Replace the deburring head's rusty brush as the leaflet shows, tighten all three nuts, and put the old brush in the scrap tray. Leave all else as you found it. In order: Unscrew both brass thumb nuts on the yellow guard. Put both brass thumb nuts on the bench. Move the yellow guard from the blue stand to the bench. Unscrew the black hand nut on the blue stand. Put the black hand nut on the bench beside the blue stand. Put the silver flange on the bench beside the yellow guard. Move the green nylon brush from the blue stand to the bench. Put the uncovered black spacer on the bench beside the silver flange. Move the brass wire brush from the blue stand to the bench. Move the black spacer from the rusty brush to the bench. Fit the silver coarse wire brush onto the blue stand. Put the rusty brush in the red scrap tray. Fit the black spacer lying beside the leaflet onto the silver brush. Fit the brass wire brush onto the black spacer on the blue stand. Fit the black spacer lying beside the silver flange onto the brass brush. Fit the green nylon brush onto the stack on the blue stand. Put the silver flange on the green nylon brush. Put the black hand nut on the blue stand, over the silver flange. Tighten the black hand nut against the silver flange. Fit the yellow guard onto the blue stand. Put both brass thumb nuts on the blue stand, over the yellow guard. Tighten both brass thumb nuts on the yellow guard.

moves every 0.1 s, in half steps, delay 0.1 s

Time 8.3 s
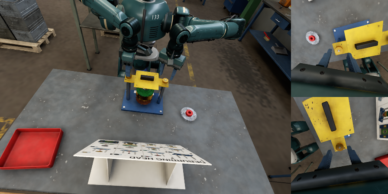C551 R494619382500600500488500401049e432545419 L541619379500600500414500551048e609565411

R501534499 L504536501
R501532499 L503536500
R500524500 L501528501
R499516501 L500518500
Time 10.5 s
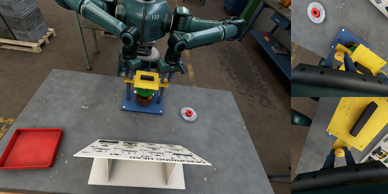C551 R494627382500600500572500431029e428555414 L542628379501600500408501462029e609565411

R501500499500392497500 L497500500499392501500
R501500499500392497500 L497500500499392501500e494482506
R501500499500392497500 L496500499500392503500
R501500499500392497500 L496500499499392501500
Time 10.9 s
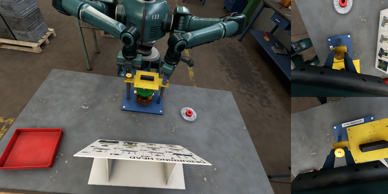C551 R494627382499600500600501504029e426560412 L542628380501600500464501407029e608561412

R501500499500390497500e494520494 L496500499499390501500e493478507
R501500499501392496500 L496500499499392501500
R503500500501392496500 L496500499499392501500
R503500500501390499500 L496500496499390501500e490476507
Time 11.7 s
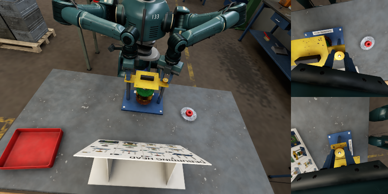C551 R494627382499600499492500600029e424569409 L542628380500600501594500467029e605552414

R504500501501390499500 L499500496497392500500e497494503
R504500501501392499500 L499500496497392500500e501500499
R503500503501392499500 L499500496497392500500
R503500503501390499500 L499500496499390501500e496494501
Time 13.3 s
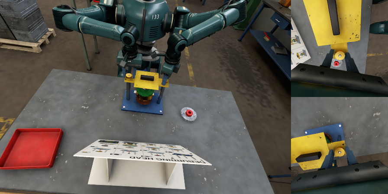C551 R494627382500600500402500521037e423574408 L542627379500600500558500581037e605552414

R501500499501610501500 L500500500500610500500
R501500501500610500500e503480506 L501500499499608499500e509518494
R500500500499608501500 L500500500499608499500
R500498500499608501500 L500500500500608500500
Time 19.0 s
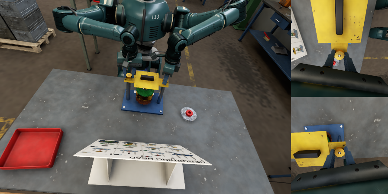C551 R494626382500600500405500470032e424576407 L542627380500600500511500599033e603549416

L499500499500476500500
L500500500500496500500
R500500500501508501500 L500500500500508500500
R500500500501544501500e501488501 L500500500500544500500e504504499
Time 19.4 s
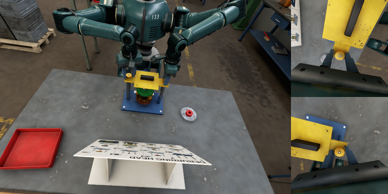C551 R494626382500600500407500463037e423577407 L542627379500600500502500600037e603548416

R501500501500582500500 L500500500500584500500
R500500500500602500500 L500500500500602500500
R500500500500606500500 L500500500500606500500
R501500499500606500500 L500500500499606499500
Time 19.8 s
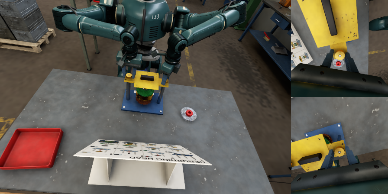C551 R494626382500600500402500520037e423575407 L542627379500600501558500582037e604551415

R500500500500604500500e504480504 L500500500499604499500
R500500500501606501500 L500500500500606500500e507518496
R500500500501606501500 L500500500500606500500
R500500500500606500500 L500500500500606500500
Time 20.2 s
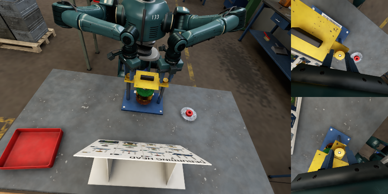C551 R494626382500600501453500588037e424570408 L542627379500600500600500508037e607557413

R500500500499606501500 L500500500500606500500
R500498500499606501500 L500500500500606500500e506514494
R501500501500606500500 L500500500500606500500
R500500500501604501500 L500500500500604500500
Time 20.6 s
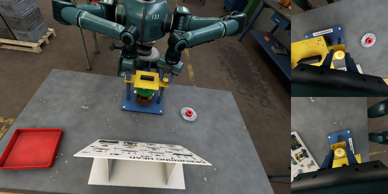C551 R494626382500600500530500596037e424567409 L542627379500600500576500435037e608561412

R500500500501606501500e507478507 L500500500500604500500
R500500500500606500500 L500500500499606499500e503512497
R500500500500606500500 L500500500499606499500
R500500500499606501500 L500500500500606500500
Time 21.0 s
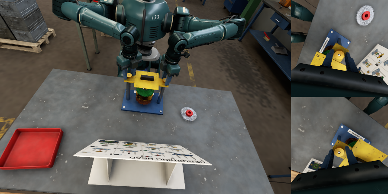C551 R494626382500600500583500555037e425563411 L542627379500600500517500401037e609564411

R500500500500604503500 L500502500501606499500
R500500500501604501500 L500500500501606499500e501510496
R500500500500606500500 L500500500500604500500
R500500500500606500500e511472511 L500500500500606500500
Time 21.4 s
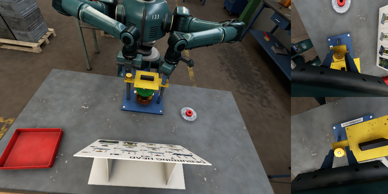C551 R494626382500600501598500480037e426559412 L542627379500600500443500418037e610567410

R501500501500606500500 L500500500500606500500
R500498500499606501500 L500500500500604500500e501508499
R500498500501598501500 L500500500500598500500
R500500500501562501500 L500500500499562499500
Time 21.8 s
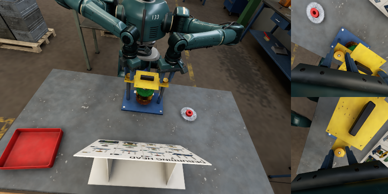C551 R494626382500600500549500413037e429552415 L542627379500600500400500490037e610570409

L500500500500524500500
L500500500
R500500500500500500480 L500500500500500500480
hold
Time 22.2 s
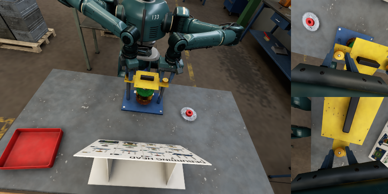C551 R494626382500600500539501408034e430552415 L542627379500600500400500501031e611571409

hold
hold
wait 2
R500500500499456499500 L500500500500456500500
R500500500499412499500 L500500500500412500500
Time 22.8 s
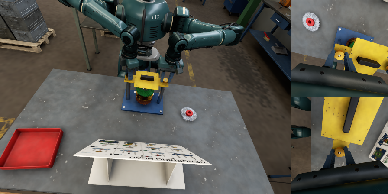C551 R494626382500600500542501409028e429553415 L542627379500600500400500498029e610571409

R499500499500394497500 L497500500500394500500e497484503
R499500499500396497500 L497500500500396500500
R500500497499394499500 L497500500500394500500
R501500499499394499500 L497500500500394503500e497484506
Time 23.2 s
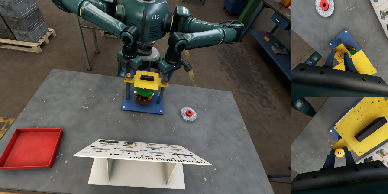C551 R494626382500600500590500456028e427557413 L542627379500600500423500436029e610568410

R501500499500394497500 L497500500500394503500
R501500499500394497500e494518494 L496500499499394501500
R501500499500394497500 L496500499499394501500
R503500497500394497500 L496500499499394501500
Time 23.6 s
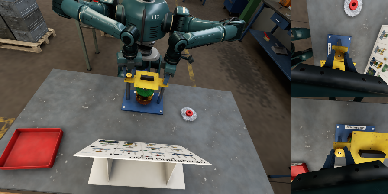C551 R494626382499600500595501532028e426562411 L542627380501600500491500400029e609565411

R503500497500394497500 L496500499499394501500e494478506
R504500499500394497500 L497500497499396501500
R504500499501394496500 L497500497499394501500
R504500499501394496500 L497500497499394501500
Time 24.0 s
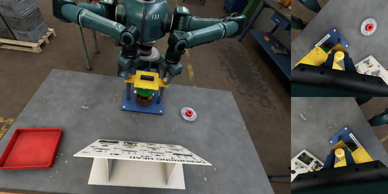C551 R494626382499600500544501590028e425566410 L542627380501600501564500423029e609562412

R503500500501394496500e497514497 L496500496499394501500e494480506
R504500501501394499500 L497500497499394501500
R504500501501394499500 L499500496497394500500
R504500501503394497500 L499500496499394501500e490478507
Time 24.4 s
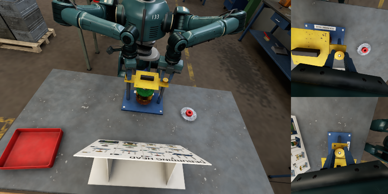C551 R494626382499600499459500591028e424571408 L542627380500600501600500501029e607557413

R504500501501394499500 L499500496499394501500
R503500503501394499500 L499500496497394500500
R503500503501392499500 L499500496497394500500
R503500503501394499500e500510497 L499500496499396501500e487474510
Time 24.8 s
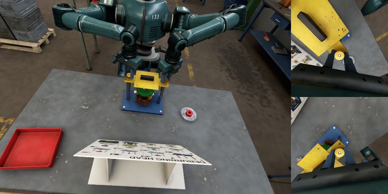C551 R494626382500600499407500536028e423574407 L542627380500600501570499571029e605553414

R503500503501394499500 L500500497499394501500
R501500504501400499510 L500500497499400501510
R500500503503436500508 L500500497499436501508
hold
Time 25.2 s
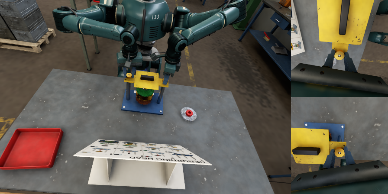C551 R494626382500600500407500464036e424577407 L542627379500600500505500600038e603548416

hold
R501500501500508500500 L500500500500508500500
R501500501500544500500 L500500500500544497500
R500500500500582500500 L500500500500582497500
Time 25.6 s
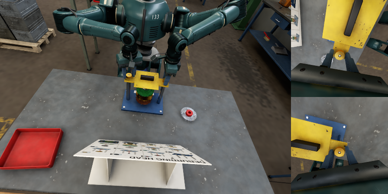C551 R494626382500600500407500462036e424577407 L542627379499600500503500600037e603548416

R500500500500600500500e499484504 L500500500500602500500
R500500500500606500500 L500500500500606500500
R500500500500608500500 L500500500500606500500
R500500500501608501500 L500500500500606500500e509518494
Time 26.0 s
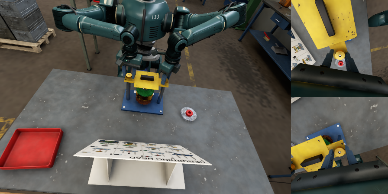C551 R494626382500600500408500538036e423573408 L542627379500600500572500569037e606554414

R500500500501606501500 L501500499500606500500
R500500500499604501500e503478506 L500500500500606500500
R500500500499606501500 L500500500500606500500
R501498501500606500500 L500500500499606499500
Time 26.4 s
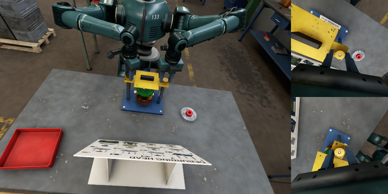C551 R494626382500600500453500588036e424571408 L542627379500600500600500507037e607557413

R500498500500606500500 L500500500499606499500e504512496
R500500500500606500500 L500500500500606500500
R500500500500606500500 L500500500501606499500
R500500500501606501500e506478506 L501502499501606499500
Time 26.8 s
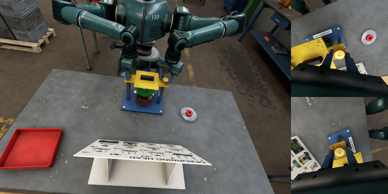C551 R494626382500600500539500592036e424566410 L542627379500600500569500428037e609562411

R500500500501606501500 L500500500500606500500
R500500500499604501500 L501500501500604500500e504512499
R500500500499604501500 L500500500500604500500
R500500500500606500500 L499500499500604500500
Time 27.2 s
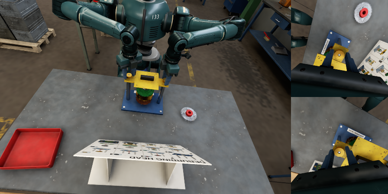C551 R494626382500600500592500538036e426562411 L542627379500600500498500400037e609566411

R501500499500606500500e508474509 L500500500500606500500
R500500500501604501500 L500500500500606500500
R500498500501606501500 L501500501500606500500e504508499
R500500500500608500500 L500502500500606500500
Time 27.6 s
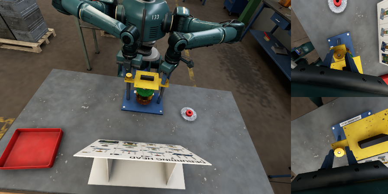C551 R494626382500600500592500462036e427557413 L542627379500600500428500431037e610569410

R500500500499606501500 L500500500500606500500
R500500500500598500500 L500500500499598499500
R500500500500560500500 L500500500499562499500
R500500500500522500500
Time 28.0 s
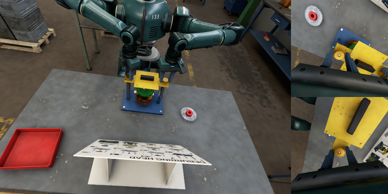C551 R494626382500600500548500412036e429553414 L542627379500600500400500491037e611571409

hold
R500500500500500500480 L500500500500500500480
hold
hold
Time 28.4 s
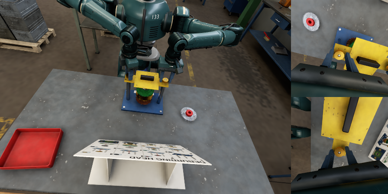C551 R494626382500600500539500408029e429552415 L542627379500600500400500501030e611572409

hold
hold
hold
R500500500500456500500 L499500499501456501500e497488503
R500500500500412500500 L499498499501412501500
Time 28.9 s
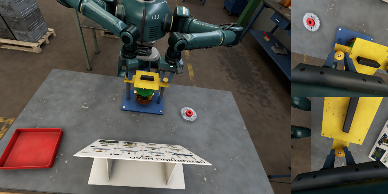C551 R494626382500600500550500413028e429553414 L542627379500600500401500489029e610571409

R500498500500394500500 L497498500500396500500
R500498500500394500500e492520491 L497498500499394501500
R501498499501394499500 L497498500499392501500
R501498499501394499500 L497498500499392501500e497482506
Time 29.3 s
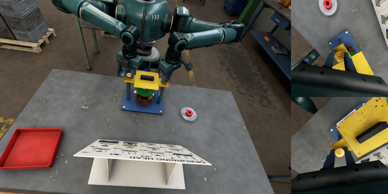C551 R494626382500600500597500474028e427558412 L542627380501600500437501422029e610568410

R501498499500394497500 L497498500499394501500
R501498499499394499500 L496496499499394501500
R501496499500396497500e494514494 L496496499499394501500e496482504
R501496499500394497500 L496496499499394501500
